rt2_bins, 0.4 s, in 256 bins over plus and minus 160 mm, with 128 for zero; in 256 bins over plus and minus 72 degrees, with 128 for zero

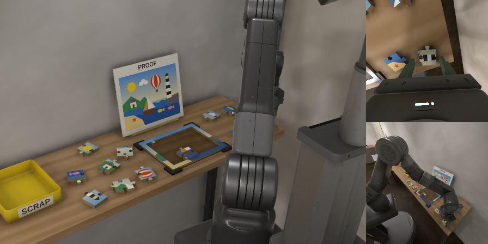R 482 -411 34, 0 0 -100, -14 -99 0, 64. Base. Camera -574 586 822, 73 -47 -49, -51 -86 5

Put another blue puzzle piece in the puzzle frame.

0 129 128 126 128 128 128 106 128 128 128
